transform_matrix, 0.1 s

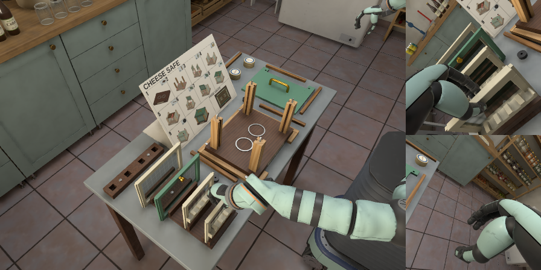R 461 -342 277, 0 0 -100, 91 -42 0, 41, tips 13 13 104, 20 66 105, 5 66 105. L 514 607 155, 0 0 -100, -100 0 0, 7, tips 13 -28 104, 20 -48 106, 5 -48 106. Base. Camera 312 956 917, 39 -52 -76, -80 -60 0
right matrix: 0.423 0.906 -0.002 0.461 0.906 -0.423 0.003 -0.342 0.002 -0.003 -1.000 0.277; gripper: 0.041; thumb: 0.013 0.013 0.104; index: 0.020 0.066 0.105; middle: 0.005 0.066 0.105
left matrix: -0.002 -1.000 -0.004 0.514 -1.000 0.002 -0.001 0.607 0.001 0.004 -1.000 0.155; gripper: 0.007; thumb: 0.013 -0.028 0.104; index: 0.020 -0.048 0.106; middle: 0.005 -0.048 0.106
base: 0.000 0.000 0.000

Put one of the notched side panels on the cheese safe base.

right matrix: 0.423 0.906 -0.001 0.460 0.906 -0.423 0.005 -0.342 0.004 -0.003 -1.000 0.278; thumb: 0.013 0.012 0.104
left matrix: 0.006 -1.000 0.002 0.514 -1.000 -0.006 0.004 0.606 -0.003 -0.002 -1.000 0.182; gripper: 0.000; thumb: 0.014 -0.044 0.099; index: 0.018 -0.041 0.103; middle: 0.005 -0.041 0.103
